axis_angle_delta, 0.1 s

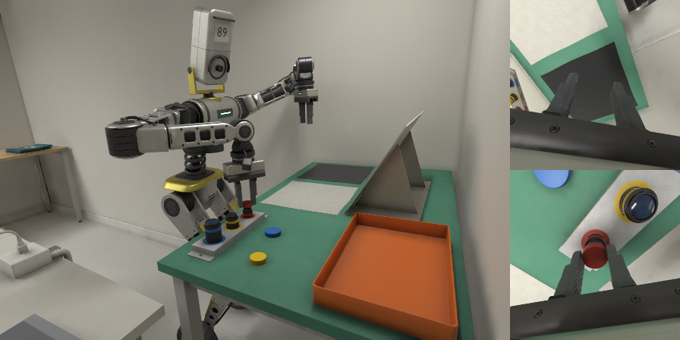R 340 -305 65, 0 0 -100, -67 -74 0, 31. L 400 140 251, 0 0 -100, -71 71 0, 45. Base. Camera 718 -999 366, -43 87 -25, 90 43 -7

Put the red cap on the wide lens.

right position: 0.0 0.0 -1.1; rotation: 0.31 -0.65 -0.69 0.1; gripper: 0.0
left position: 0.0 0.0 0.0
